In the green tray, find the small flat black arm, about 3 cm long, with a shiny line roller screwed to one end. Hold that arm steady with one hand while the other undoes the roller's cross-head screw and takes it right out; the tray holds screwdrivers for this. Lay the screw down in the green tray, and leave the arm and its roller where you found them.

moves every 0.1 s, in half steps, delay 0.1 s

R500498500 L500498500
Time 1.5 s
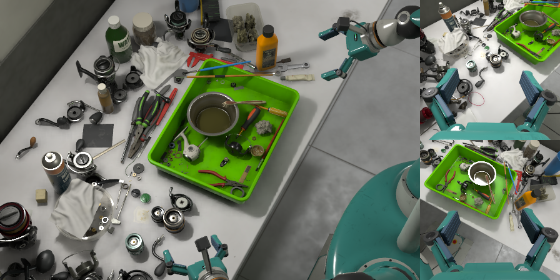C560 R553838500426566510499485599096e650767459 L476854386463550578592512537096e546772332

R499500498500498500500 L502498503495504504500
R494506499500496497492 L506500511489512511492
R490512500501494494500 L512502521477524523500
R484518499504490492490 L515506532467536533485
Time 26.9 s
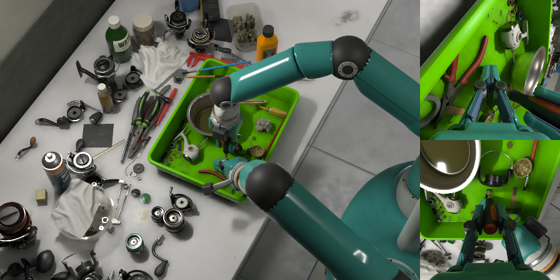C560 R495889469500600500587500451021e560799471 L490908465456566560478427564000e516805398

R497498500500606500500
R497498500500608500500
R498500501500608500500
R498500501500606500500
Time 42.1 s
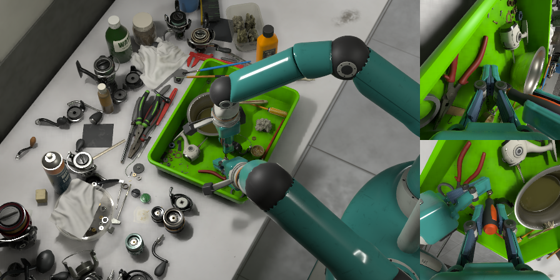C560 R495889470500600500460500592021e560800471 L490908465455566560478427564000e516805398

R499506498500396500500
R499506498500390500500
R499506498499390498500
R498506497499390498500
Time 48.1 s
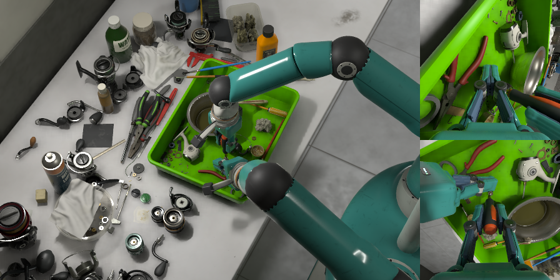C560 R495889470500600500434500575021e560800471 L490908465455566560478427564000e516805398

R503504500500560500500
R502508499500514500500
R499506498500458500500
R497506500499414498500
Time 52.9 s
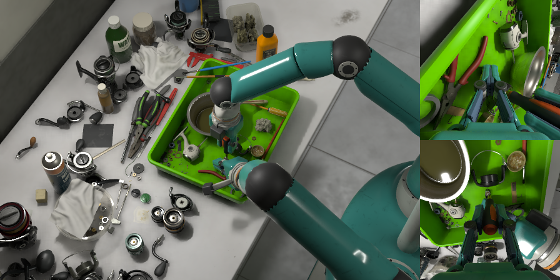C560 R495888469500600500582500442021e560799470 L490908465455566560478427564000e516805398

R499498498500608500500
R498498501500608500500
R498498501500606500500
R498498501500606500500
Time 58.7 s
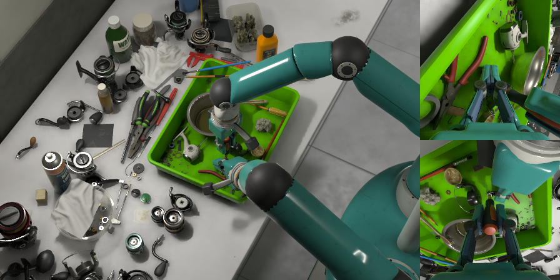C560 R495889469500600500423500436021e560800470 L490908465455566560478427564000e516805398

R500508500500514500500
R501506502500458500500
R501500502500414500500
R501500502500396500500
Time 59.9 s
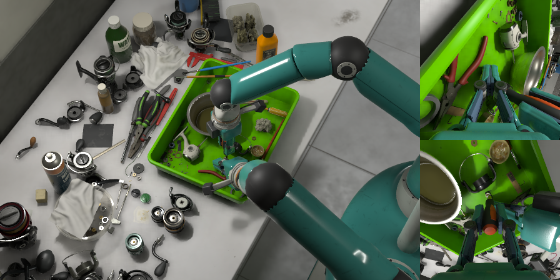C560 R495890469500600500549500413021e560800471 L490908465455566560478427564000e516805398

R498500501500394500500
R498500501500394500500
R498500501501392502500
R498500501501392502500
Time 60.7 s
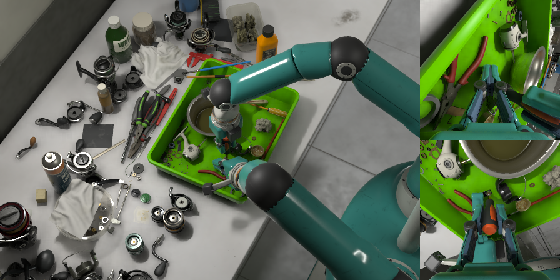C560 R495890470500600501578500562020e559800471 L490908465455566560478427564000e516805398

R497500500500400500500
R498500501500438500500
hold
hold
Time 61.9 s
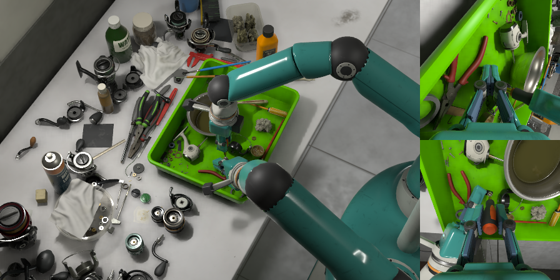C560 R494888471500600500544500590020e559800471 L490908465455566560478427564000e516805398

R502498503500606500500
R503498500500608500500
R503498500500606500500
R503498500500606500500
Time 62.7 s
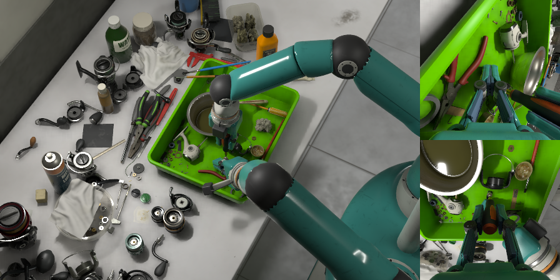C560 R495888471500600500587500451020e560799471 L490908465455566560478427564000e516805398

R500498497500606500500
R500498497500606500500
R500498497500608500500
R500498497500608500500
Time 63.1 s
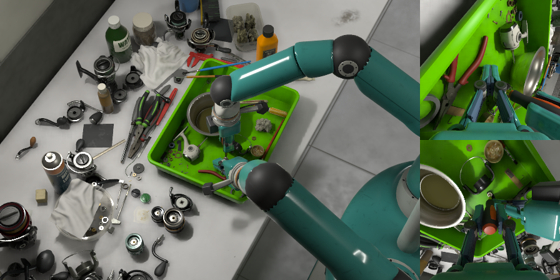C560 R495888470500600500524500403020e560799471 L490908465455566560478427564000e516805398

R500498497500606500500
R499498496500606500500
R498498497500606500500
R499498498500608500500
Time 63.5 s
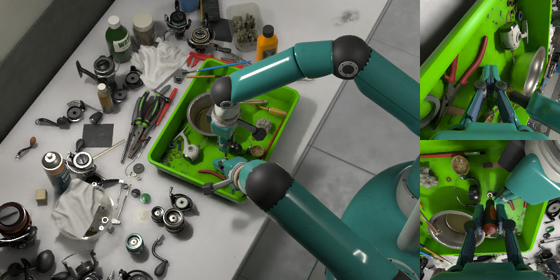C560 R495888470500600500446500416020e560799471 L490908465455566560478427564000e516805398

R499500498500608500500
R497500500500606500500
R496498501500606500500
R496498501500606500500
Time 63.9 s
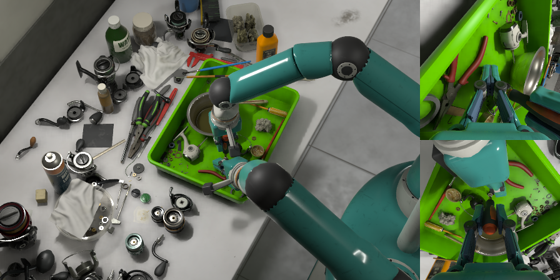C560 R494889469500600500402500482020e560800470 L490908465455566560478427564000e516805398

R497498500500608500500
R498498501500608500500
R497498502501606502500
R497498502501606502500
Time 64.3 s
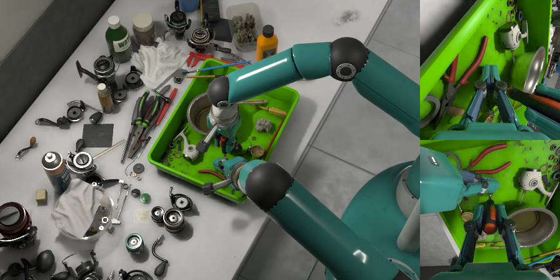C560 R494889470500600500414500552020e559800470 L490908465455566560478427564000e516805398

R500498503500600500500
R501498502500562500500
R500498500
R500496500500502500500
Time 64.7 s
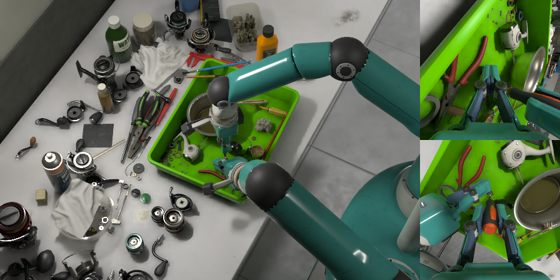C560 R494889470500600500465500594020e559800471 L490908465455566560478427564000e516805398

hold
R500498500
R500504500
R500510500500494500500
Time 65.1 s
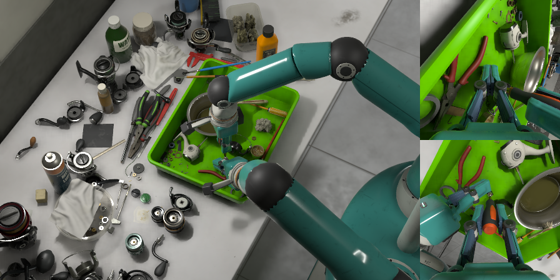C560 R494889470500600500466500594020e559800470 L490908465455566560478427564000e516805398

R502508499500456500500
R503506498500414500500
R503506498500396500500
R503506498499392498500
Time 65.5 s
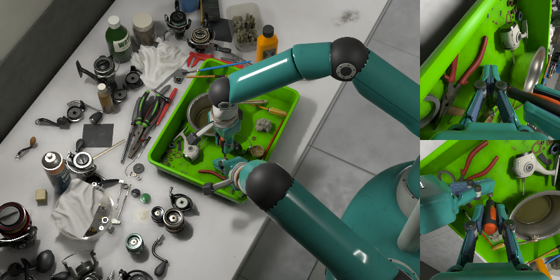C560 R494889470499600500430499571020e559800470 L490908465455566560478427564000e516805398

R502506499500390497500
R504506499499390498500
R504506499499392498500
R503506500500392500500
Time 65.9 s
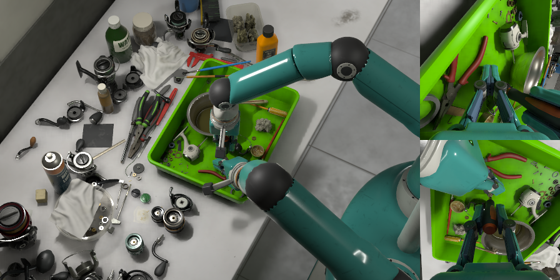C560 R494889469500600500400500507020e559800470 L490908465455566560478427564000e516805398

R503506500500392500500
R504506502499392498500
R504506502499392498500
R504506502499390498500
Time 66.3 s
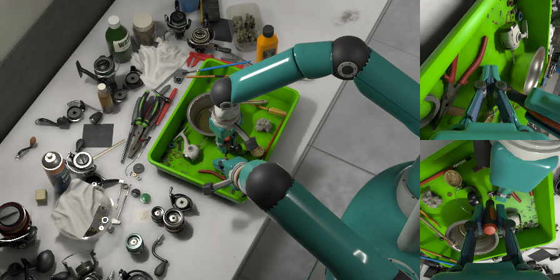C560 R495889470500600500426500433020e560800471 L490908465455566560478427564000e516805398

R501506502500390500500
R501506502499392498500
R501506502500392497500
R501506502499392498500
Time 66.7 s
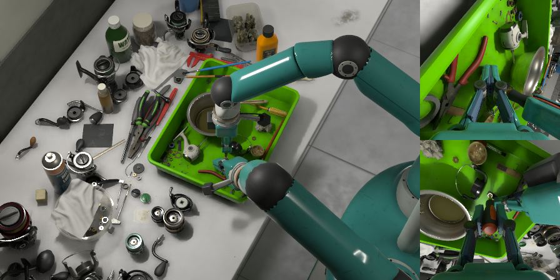C560 R495889470500600500509500400020e560799471 L490908465455566560478427564000e516805398

R501506502499392498500
R501506502499392498500
R501506502499390498500
R498506501500390497500
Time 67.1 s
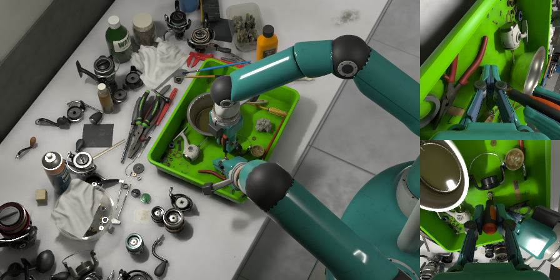C560 R495889471499600500579500438020e560800471 L490908465455566560478427564000e516805398

R500506500502392499500
R500506500500398500500
R500506500499436498500
R500506500500478497500
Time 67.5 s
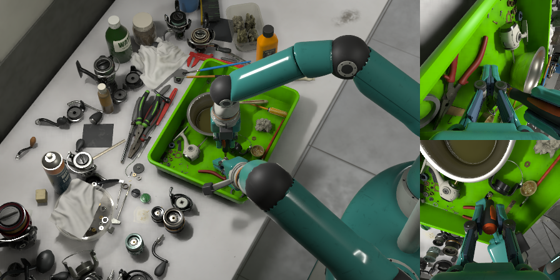C560 R494889471499600500600501509020e560800471 L490908465455566560478427564000e516805398

R502506499
hold
R503504500 L503508498
R503496500 L503504498
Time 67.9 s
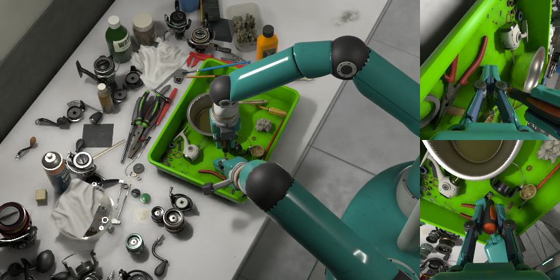C560 R494889471499600500599501513020e560800471 L490908465455566560478427564000e516805398

R503486500499506498500 L503498498
R499482498500542500500 L503496498
R499484498500580500500 L503492498
R502486499500596500500 L503486498500500500500
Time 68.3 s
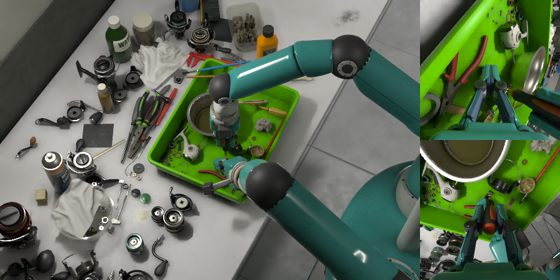C560 R494887471500600500600500491020e560799471 L491908465456567560478427565000e517804398

R503482500500600500500 L502478496502500499500
R505476504498600501500 L506470488505500496500
R508470507496600501500 L507464479508500494500
R517466512490600503500 L509458470514500492500
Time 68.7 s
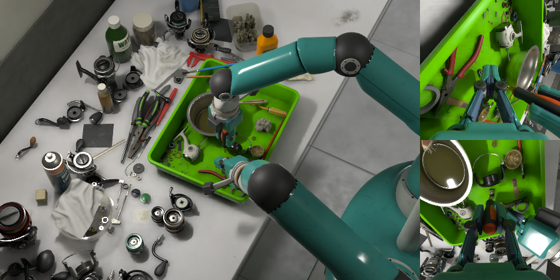C560 R495883472499600499566500425020e561798471 L491903463457566561476426563000e518801395

R523462520484600505500 L511454466517500489510
R528458524476598506500 L516452472522502486506
R530460525471598505500 L518452484527502482508
R529464521462598504500 L519456495533500477500
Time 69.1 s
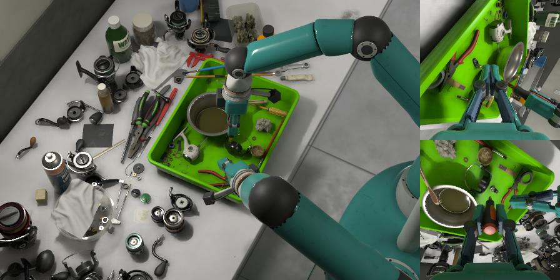C560 R500875476491599487496487401020e570791477 L494893457463560571469420552003e518794385

R528468516452596504500 L522460506538500473504
R527470515444592500500 L524460512541502471500
R525472513438590495500 L524458514542502470506
R524472512432586487500 L523460513542502470500
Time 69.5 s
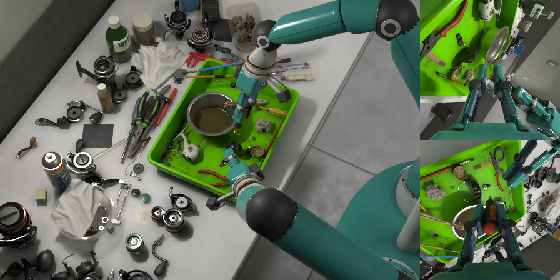C560 R506869480473589464434455440020e583785485 L499884458474544586452417529012e516792378

R524472512428580482500 L523460513541502471505
R523474510427574478500 L523460513540500474500
R520476510427570471500 L521462514540500474503
R515482506432566462500 L516468518534502476500
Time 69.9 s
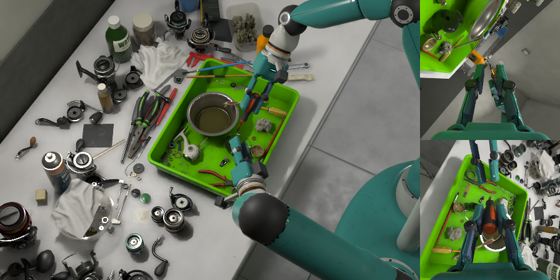C560 R511863483456569443412456516020e593785493 L504875461482521596435424504021e513796378

R508488504443558456500 L512474521528500481500
R504492502465534469500 L505484526519500488500
R502496499489512489500 L501494530509500495500
L497500532
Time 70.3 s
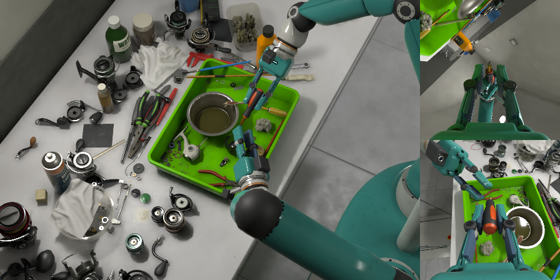C560 R512861484451559436418492556020e595786496 L506871467484506599426433492022e511800382

R502498499 L496502531
L496500521
L499500511500500500478
L501500504
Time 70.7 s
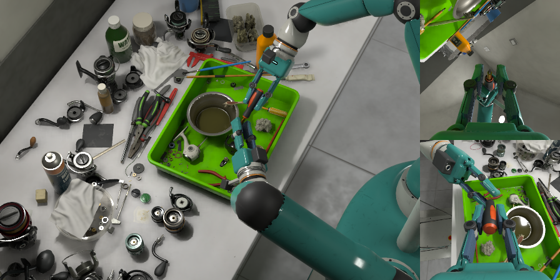C560 R512861484450560437418491556020e595786496 L505872472484505599426433491022e512802387

hold
hold
hold
hold
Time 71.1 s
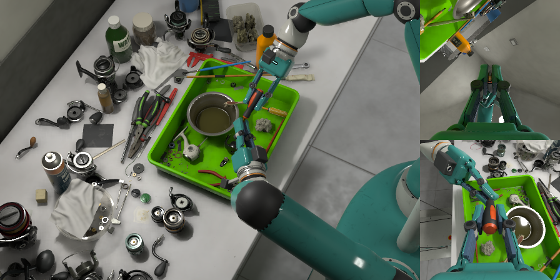C560 R512861484450560437418491556020e595786496 L505872473484505599426434491005e512803387

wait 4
R502496499
hold
hold
R502496499500500500514
hold
hold
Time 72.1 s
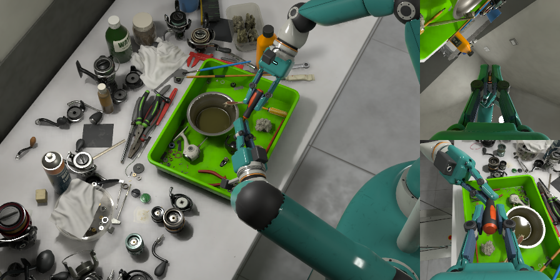C560 R512861484451560437418491556022e595786496 L505872473484505599426434491005e512803387

hold
hold
hold
R502500499 L500496500498500501500
R502502499503500498500 L500496500497500502500
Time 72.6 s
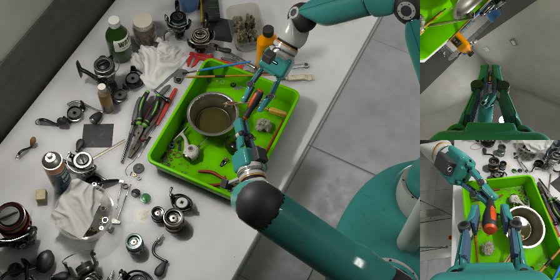C560 R512861484450560437418491556035e596786496 L505872473484505599426433491005e512803387

R502506499511502494500 L503498500492498506500
R499510498517502489500 L503498500484498512500
R499514498520502487500 L503498500478498514500
R498516497523504484500 L503500500477498516500
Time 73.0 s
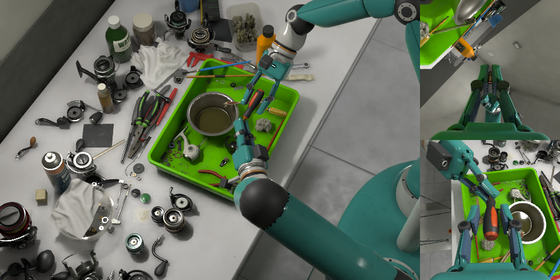C560 R512864483454568443418491556035e595785494 L505872473482513598431428497005e514800387

R498516497525504483500 L503500500477498516500
R496514495525504483500 L503500500475498517500
R496512495525504483500 L501500502475496517500
R498510494524502482500 L501498502475496517500
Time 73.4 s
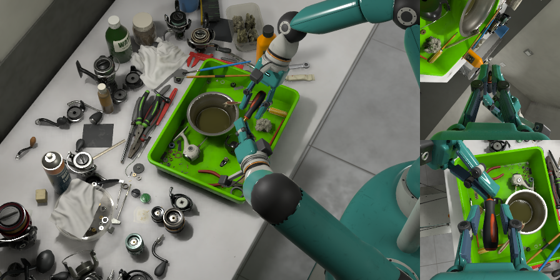C560 R511867483461581456418491557035e593783490 L505873473479526594439421508005e519793386

R496508495522502483500 L503500500475498517500
R496506495522504486500 L503500500478498514500
R496504495519504488500 L500498500484498512500
R499502496514502492500 L500496500489498509500
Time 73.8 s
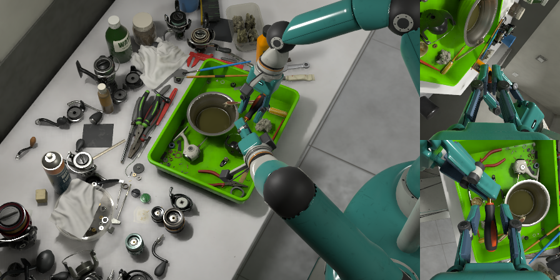C560 R510870482471592473419491557035e589782485 L505874474472541587449417523005e524788387

L502498499494498505500
R502498499502500499500 L503498500497500502500
hold
hold
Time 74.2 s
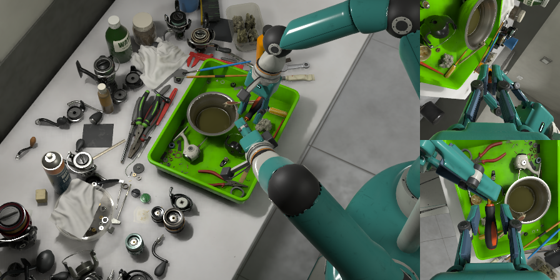C560 R510870481474594478419491558035e588781484 L505874474470544585452416527005e526786387

R500496500500500500466
hold
hold
R502498499
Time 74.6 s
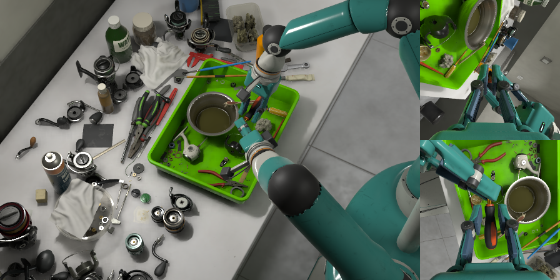C560 R510870482474594478419491558022e588781484 L505874474470544585452416527005e526786387

hold
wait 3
L500496500500500500515
hold
hold
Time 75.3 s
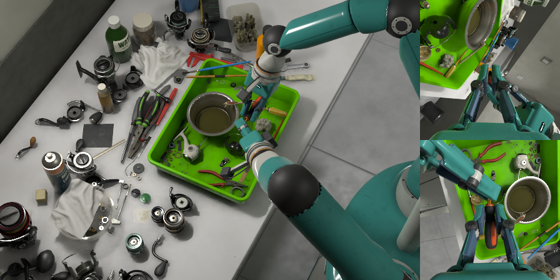C560 R510870481474594478419491558018e588781484 L505874474471544585452416527005e526786387

hold
L502498499
hold
R501496502 L502496496
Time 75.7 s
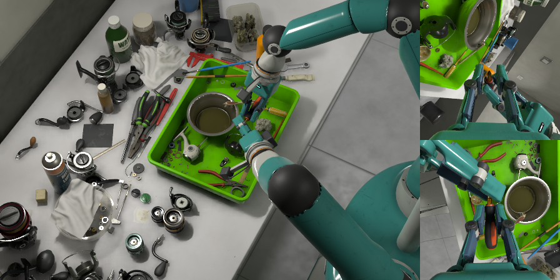C560 R510870481474594478419491558018e588781484 L505874474470544585452416527021e526786387

R504496505 L504492489
R506498511 L505488481
R506502518503500500500 L506484472498500501500
R510510525507500499500 L501494462495498504495
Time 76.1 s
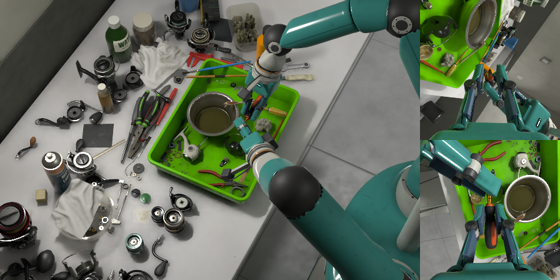C560 R510870482474594478419491558018e588782484 L506873472471544585452416527021e527785385

R513524533513500497500 L488510451488496507500
R514542537522502496500 L471530446482496509488
R513556540528504496500 L458548446477496513500
R511560537528504496500 L454558447474494515491
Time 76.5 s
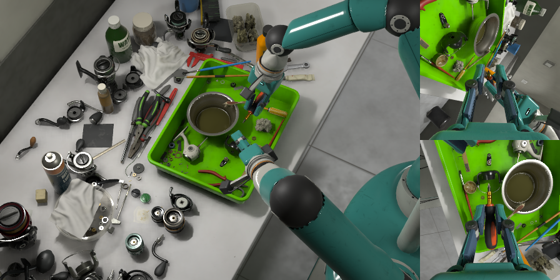C560 R513877490476596487419487557017e587783486 L503875461466550580455417533015e526783380

R507560532523502497500 L456554450474494515500
R503554523516500498500 L464542460479496512495
R498548514509500498500 L476528473486496508500
R496538508 L488514484492498503500
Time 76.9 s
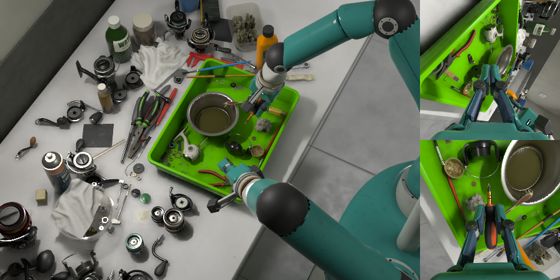C560 R514890497478597503419480555017e582788488 L493887451458559569463420546000e520788378

R496524505
R500510503 L499498498
hold
hold
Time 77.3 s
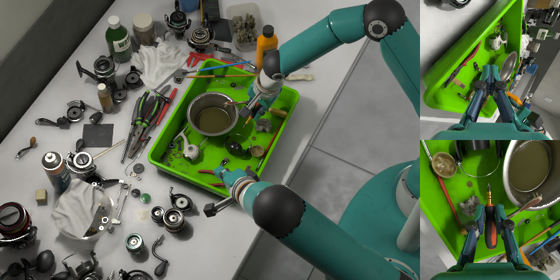C560 R513897498478597505419479555017e579791489 L491889449457561567464421549000e519789378

hold
R500504500
R498512501
R496522501
R494526502
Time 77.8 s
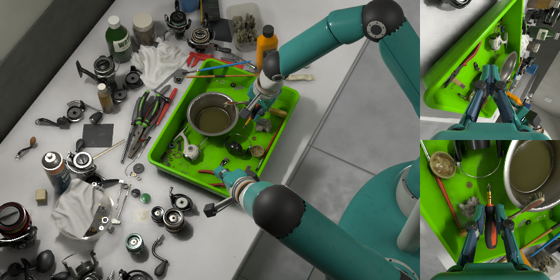C560 R513898498478597505419479555017e578792490 L491889449457561567463421549000e519789378

R494524502
R496516501
R498508497
R495504494498500501500
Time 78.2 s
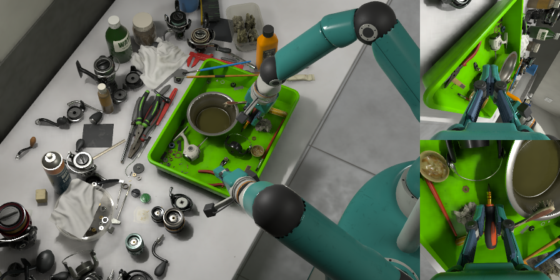C560 R512904499478598505419479555017e575796491 L491889449457561567463421549000e519789378

R494506489494500505500
R494506489489500509500
R497506492486498511500
R496504495484496512500
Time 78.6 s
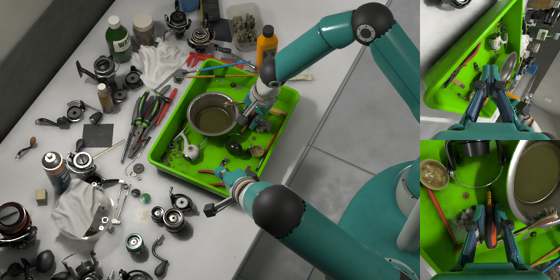C560 R510906497475597500420479556017e575798492 L491889449457561567463421549000e519789378

R498502497484496512500
R497502500486494511500
R500500500489494509500
R500498500492496506510
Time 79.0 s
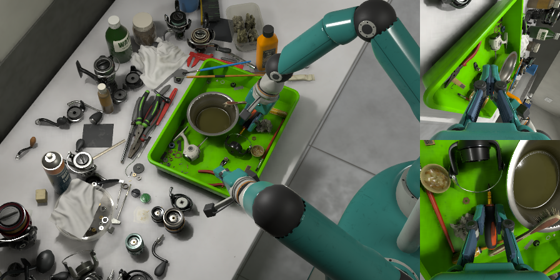C560 R510907497467594488420479556017e577799496 L491889449457561567463421549000e519789378

R500498500497498502508
hold
hold
hold
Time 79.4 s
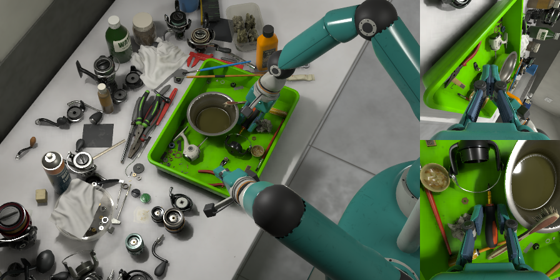C560 R509907497465592485419478555025e577800497 L491889449457561567463421549000e519789378

hold
hold
hold
R504490499 L501502504498500501500
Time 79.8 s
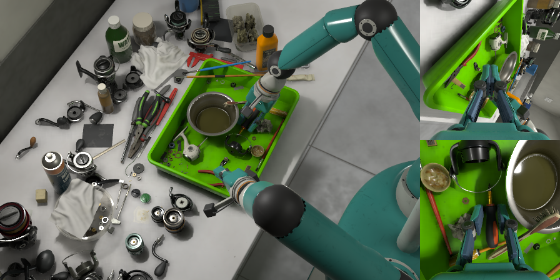C560 R509908497465592485419478555025e577800497 L491889449457561567463421549000e519789378

R507482502 L501510512
R512466506 L500520523497498502500
R518452507500498500500 L499530534497498502500
R518440504503490500500 L499536538497500502500
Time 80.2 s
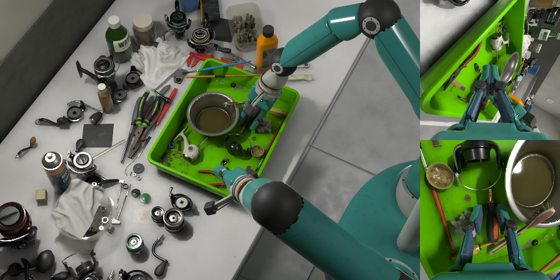C560 R511904497465592485419479555026e580798496 L491892452456562565464421550000e518791382

R515442496506480498497 L499538538495500504500
R502458483509460495500 L498536537495498504500
R489478473514444495494 L498534530497498502500
R480492465516436495500 L499528521
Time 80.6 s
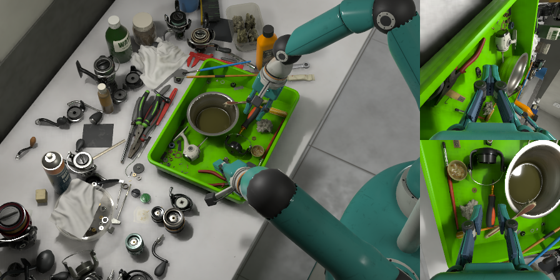C560 R514894497468593484413477544026e584791493 L491900459455563564465422552000e517799393

R477496460518432494497 L499522511
R477498460519428492500 L499516506
R475500461519426492497 L500512503
R474500460518426494500 L501508502
